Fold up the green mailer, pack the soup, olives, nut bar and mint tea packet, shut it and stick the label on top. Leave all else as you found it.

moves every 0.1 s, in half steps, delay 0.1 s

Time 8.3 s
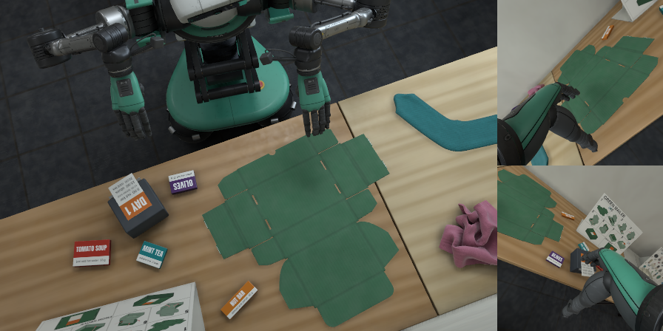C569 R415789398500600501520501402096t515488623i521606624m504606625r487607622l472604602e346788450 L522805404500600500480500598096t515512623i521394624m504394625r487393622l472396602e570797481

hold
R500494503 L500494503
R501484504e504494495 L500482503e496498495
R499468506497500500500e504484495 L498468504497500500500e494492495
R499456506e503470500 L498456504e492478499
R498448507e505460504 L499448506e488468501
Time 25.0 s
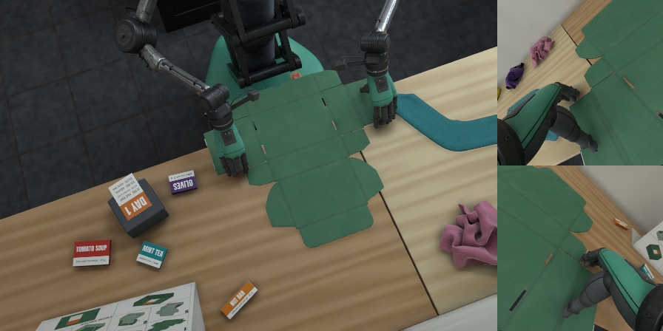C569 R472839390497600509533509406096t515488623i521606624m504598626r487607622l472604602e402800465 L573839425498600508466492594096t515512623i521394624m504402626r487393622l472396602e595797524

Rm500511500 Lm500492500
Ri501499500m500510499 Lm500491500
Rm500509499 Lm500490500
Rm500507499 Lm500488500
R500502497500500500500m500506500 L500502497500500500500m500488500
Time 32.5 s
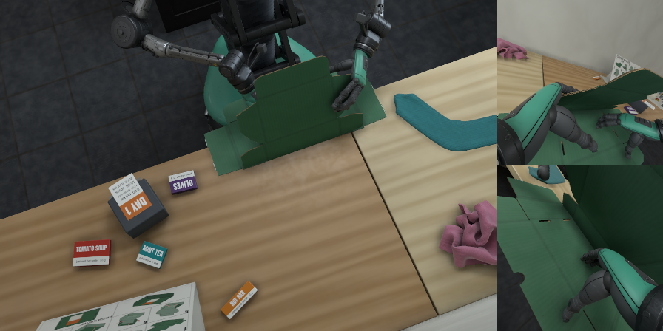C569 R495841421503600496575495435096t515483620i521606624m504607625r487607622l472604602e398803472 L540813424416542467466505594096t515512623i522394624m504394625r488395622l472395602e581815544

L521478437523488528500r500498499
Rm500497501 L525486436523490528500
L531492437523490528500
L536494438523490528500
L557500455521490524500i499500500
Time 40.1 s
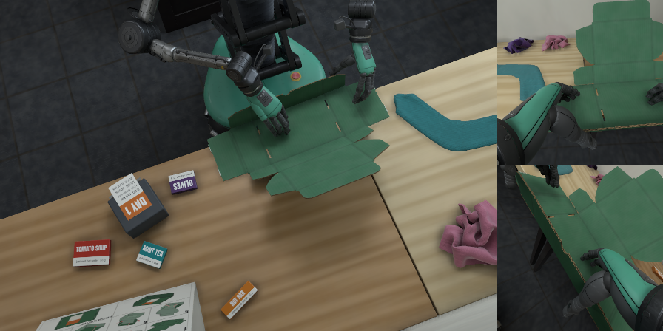C569 R495840420492600504579509439096t515489623i521606624m503620622r487607622l472604602e404802466 L555832437456585470443500582087t515503624i521401625m504401625r488401622l472400605e588810551

R486520491509474508500i500499500m501481505 L513502430499510498500t500488500i500513500m500512500r500512500l500507503
R487520492509474508500t499500500i500498501m502479505 L490498420499510498500t500501500i500512500m500512500r500512500l500507503
R486522495508476507500i500499501m502477505 L467498422500506497500t500496500i500499500m499500500r500506500l500508503
R487522500509484508500t499500500i500501501m503476505 L441498441504502495500t501484500i500503500m500499500
R488522501m504477505 L424498465505500494500t503464496i500513499m500505499r500502500l501505500e462512439
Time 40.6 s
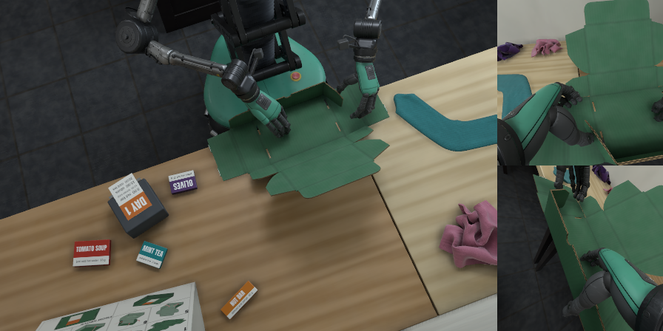C569 R494840417491600502589509455096t515488623i521605624m502613623r487607622l472604602e403800465 L551832420456586473448500585067t513494624i521413626m504411625r488415622l472412609e583812534

Rm504477504 L423498487504498492500t505453489i500524497m500513498e467512460
Rm504477504 L437498502502498493500t505460486i500524495m500517497r500504500l500504500
Rt499501500m503478503 L457500509502500496500t500523504i500492501m500501501
L480500507t498543509
Rt500502501m502481503 L510502503500500503500t498550507
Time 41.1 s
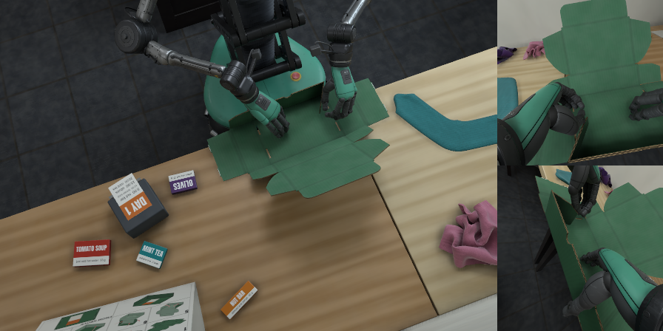C569 R494839417492600502589508455096t515489623i521604625m504606625r487607622l472604602e403800464 L538831420460588475447500585023t516465621i521429624m504424624r488418622l472417609e578814528

L536502501498500507500t499532499
L564502499494500509500
Rm501481503 L589500499492502513500t499508498
L606498496492502513500t500499500
Rt499502500 L614498495492504513500t500486501
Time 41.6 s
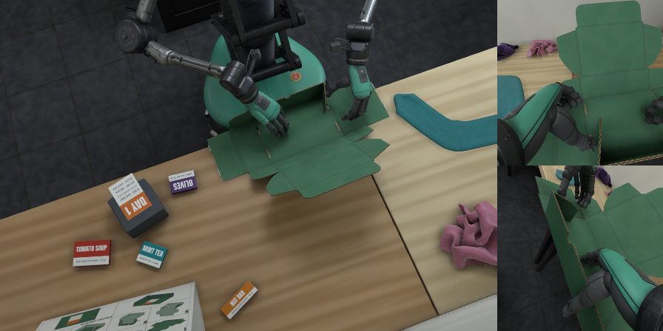C569 R494839417492600502589508455096t516489623i521604625m505606625r487607622l472604602e403800465 L554831421453583472448500586071t515506623i521420626m504420625r488419622l472417609e585811536

Rm501481503 L606506486493504510500t500483502
R492524506510500510500 L596518471493506510500t500486501
L560534453494506509500t500492500
Rm501482503 L521542442496504508500
L474530452
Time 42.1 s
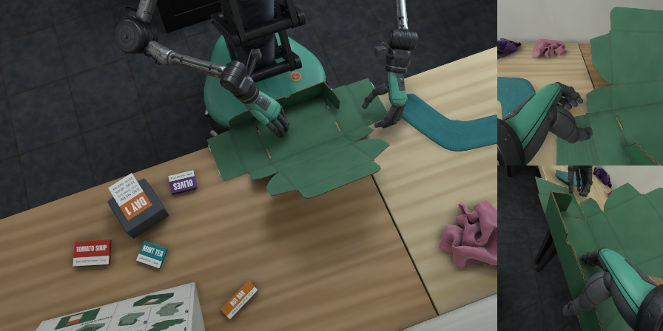C569 R494839417492600502589508455096t515490623i521604625m504605625r487607622l472604602e403800465 L573836413444577470453500588052t515487624i521420626m504420625r488419622l472417609e589807533

L442502476502498499500
R489526506 L426476508504494495500
Rm501483503 L432458529506490491500
L432454529508490487500
Rt499501500 L424460515511494484500i501501500e486504478
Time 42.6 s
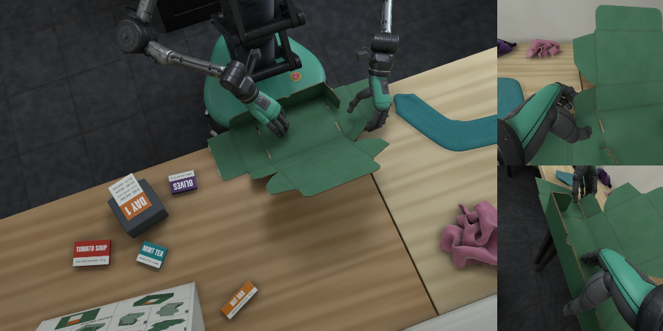C569 R494839417492600502589508455096t515490623i521604625m503606626r487607622l472604602e403800465 L559831414450581470448500585052t515487624i520419626m504420625r488419621l472417609e585810532

Rt499502500m502484503 L417476489510500483500
L419494468508502484500i501502500
Rt500501500 L433510460508502487500
L453516460507500492500
L474512472
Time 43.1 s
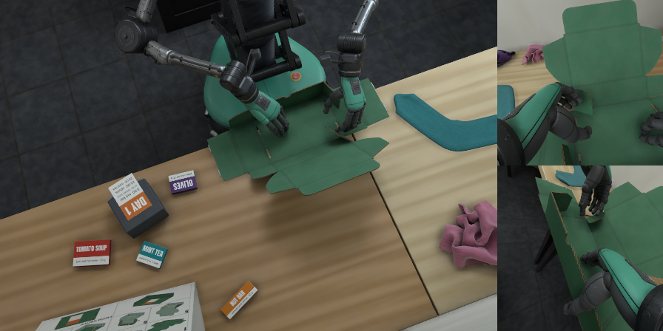C569 R494839417492600502589508455096t515492623i521604625m504606626r487607622l472604602e402800465 L543829409460588475447500585051t515487624i521420625m504420625r488419621l472417609e578811521

R491526504 L489508486502500499500
Rm502484502 L506498505498498501500
L521490522496496505500
L528486531494492509500
L528486531494492509500
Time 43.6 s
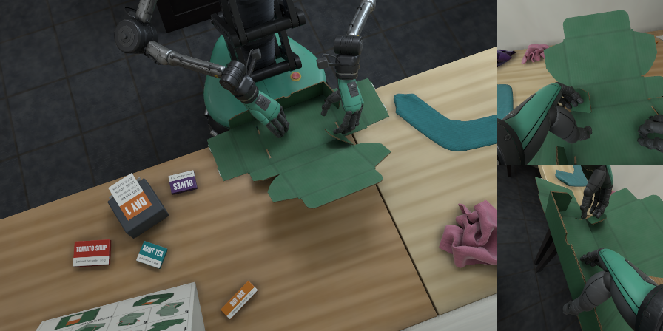C569 R494839417492600502589508455096t516492623i521604625m504606625r487607622l472604602e403800465 L543828410459587473446500584051t515487624i521421625m504420625r488419621l472417609e576811519

Rm502485503 L520492520i500499499
L509496508i500499500
hold
Rm502485502
Rt499500500
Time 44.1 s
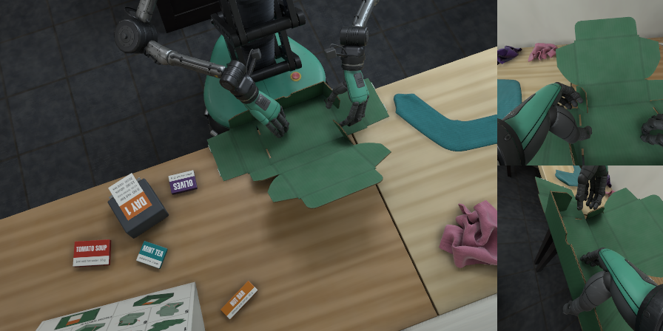C569 R494839417492600502589508455096t516492623i521604625m504606625r487607622l472604602e403800465 L546827414457585470443500582052t515487624i521420625m504420625r488419621l472417609e579812525

hold
Rt498501500
hold
Rm501486503
Rt499500500
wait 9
Li499500500
Rt500501500
hold
L500502497i501500500
Li501500500
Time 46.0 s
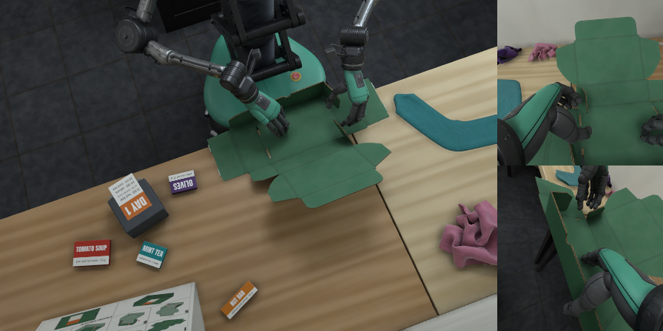C569 R494839417492600502589508455096t516492623i521604625m504606625r487607622l472604602e403800465 L546827414457585470443500582052t515487624i520420625m504420625r488419621l472417609e579812525

hold
hold
Rt499501501
hold
Rm502486502
Rt499501500
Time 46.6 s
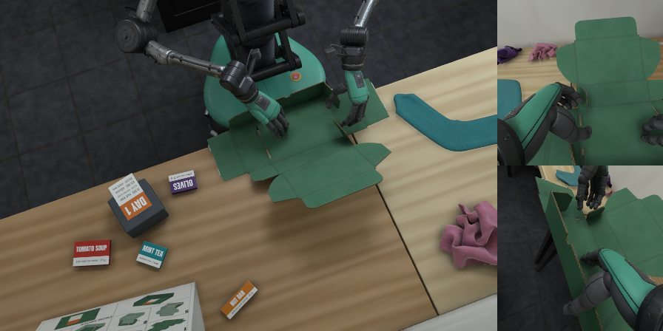C569 R494839417492600502589508455096t516491624i521604625m504607625r487607622l472604602e402800465 L546827414457585470443500582052t515487624i521420625m504420625r488419621l472417609e579812525

hold
L508498507498494501500t500506500i500494500m500494500r500495500l500495500
R491524504508498511500 L525490524500484503500t500511500i500488500m500489500r500489500l500490498
R491524504508496511500m501487503 L542482543500472503500t500516500i500484500m500484500r500485500l500487496
L552476556500464503500t500517500i500487500m500483500r500487500l500486494e517504552
L552478563497460502500t500515499i500487499m500485500r500489500l500488494
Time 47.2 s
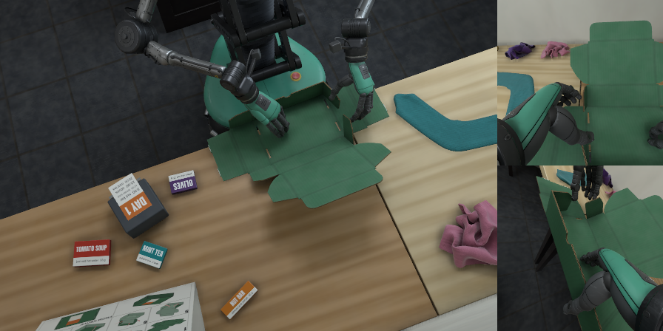C569 R494839417491600502590509456096t516492623i521604625m504606625r487607622l472604602e403800464 L552824419460584464433500574079t515500624i521405626m504406625r488406622l472405607e580813530

L551484565497460502500i500491499r500492500l500493497
L547496563497460502500r500493500
L544504559497460502500
L539512559497458502500
L536518558497458502500r500499500
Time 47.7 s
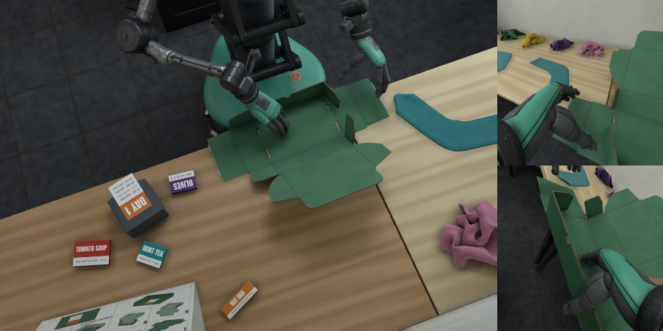C569 R494839417492600502590509456096t516492623i521604625m504606625r487607622l472604602e403799464 L565822437475581447410501544096t515512623i521394624m504394625r488394622l473397603e580815548

Rm502486504 L533524558497458502500e484508552
L530528557496458501500e483506550
L526530555496458501500e477508547
R491526504510500510500m502487503 L523534555496458501500l499498499
L522536553494458502500
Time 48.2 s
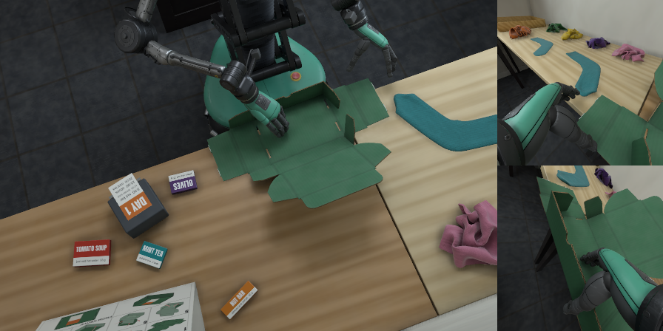C569 R494839417492600502590508456096t516492623i521604625m504606626r487607622l472604602e403799464 L572827450493579439401501513096t515512623i521394624m504394625r488393622l473397603e577817558

L519540548494458502500
Rm502487502 L514542542496458501500
L509548536494458499500e461514511
L505552526493458498500
L499558518493460498500
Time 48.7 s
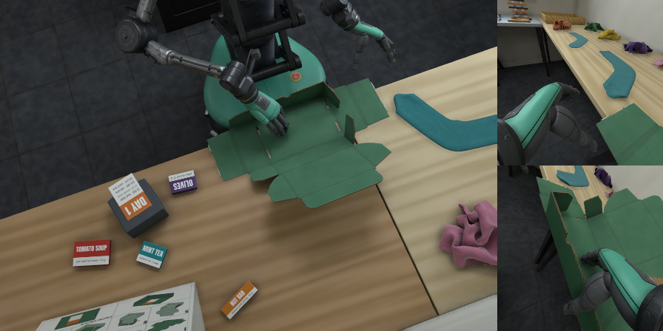C569 R494839417492600502589508456096t516492623i521604625m504606625r487607622l472604602e403800464 L577839462518574435404500473096t515512623i521394624m504394625r488393622l472396602e565821566

L497552500496464498500
L504542475497472500500
L512512459497486500500
L517474455500502500500e510504460
L513446458500518500500
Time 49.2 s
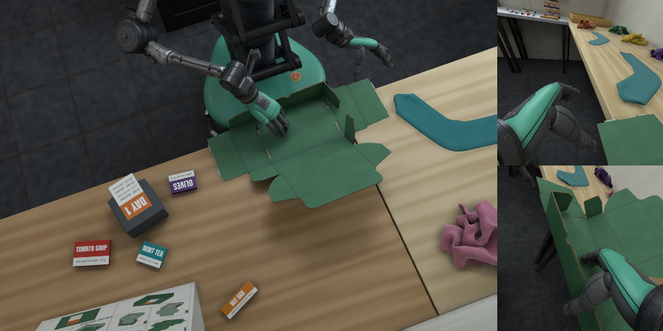C569 R494839417492600502589508456096t516492623i521604625m504606625r487607622l472604602e403800464 L579846458531572438411500455096t515512623i521394624m504394625r488393622l472396602e557824559

Rm502487502 L507438460497530500500
L501444462496538501500t502501500
L499452458494540502500t504501500
L497462455494542502500e546482505
L495470454492540503500t506500501e547480503
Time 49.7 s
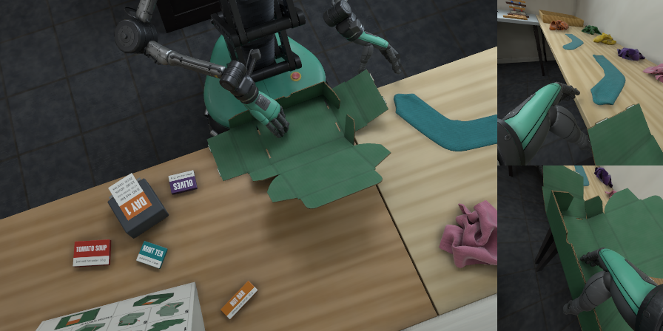C569 R494839417492600502589509456096t516492623i521604625m504607625r487607622l472604602e403800464 L579832448512570430402498482096t512513623i521394624m504394625r488393622l472396602e565822557

L494476452492540506500
L493478450493540508500t505500500
Rm502485503 L493482448492540509500
L493488448492538509500t503501500
L492492446491538512500
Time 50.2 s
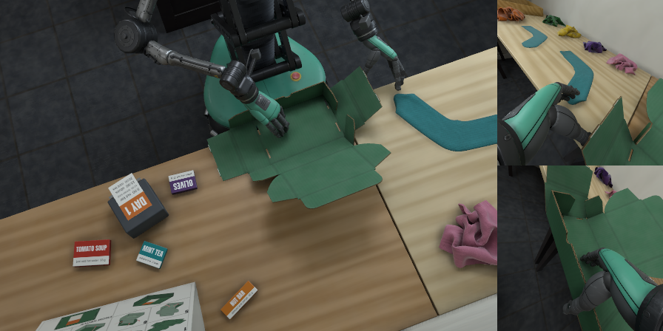C569 R494839417492600502589509456096t516492623i521604625m504607625r487607622l472604602e403799464 L576826435479564426402493521096t517511623i521394624m504394625r488393622l472396602e578817556

L490494443492538513500t501502500
Rt498501499m503485503 L490494440492538516500e543472471
L489498438493538518500
L491500437497536520500
Rt499500500m502484503 L488504437500534520500
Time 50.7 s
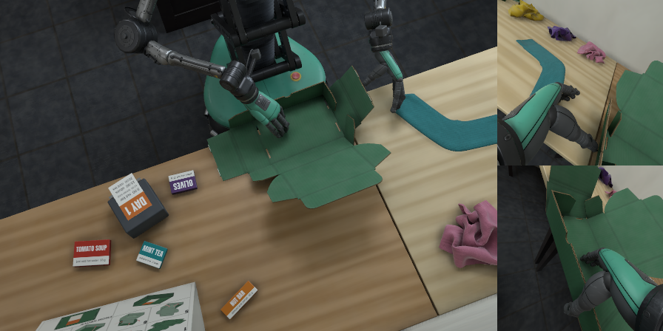C569 R494839417492600502589509456096t515493623i521604625m504607625r487607622l472604602e403799464 L573825422451556433415484550096t516512623i521394624m504394625r488393622l472396602e586811550

L489506436502534523500t501501500
L488508437504532525500
L486508438506532525500
L479508441505532524500
Rm502484503 L469506446504534522500t502499500
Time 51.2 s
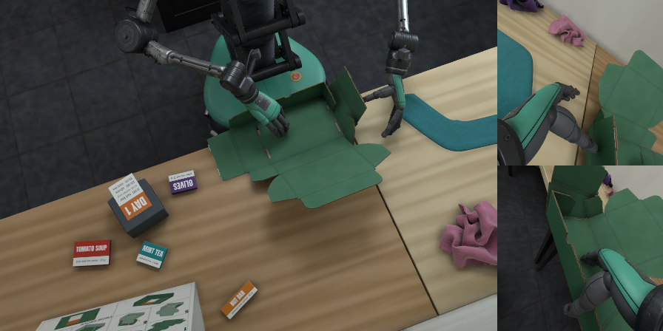C569 R494839417492600502589509456096t515492623i521604625m504607625r487607622l472604602e403799464 L569825406421543456440466573096t515514622i521394624m504394625r488393622l472396602e591804530

L457502455502536519500
Rm502484503 L446496475498536514500t501498501
Rm502484504 L441494501492532506500t501498501
L443492527488526501500
L451490544490520497500
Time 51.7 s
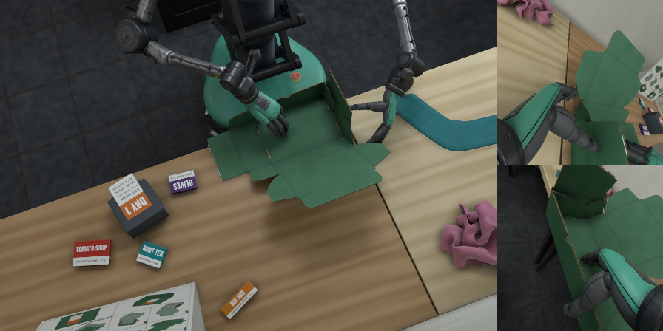C569 R494839417492600502589508456096t515492623i521604625m504606626r487607622l472604602e403799464 L556824404408533479467464587096t516512623i521394624m504394625r488393622l472396602e586804520

L457488547498510494500
L460490537508498494500
Rt500501500 L462494523512486493500t499500500
L468502507510474490500
Rm502486502 L470510497501466484500
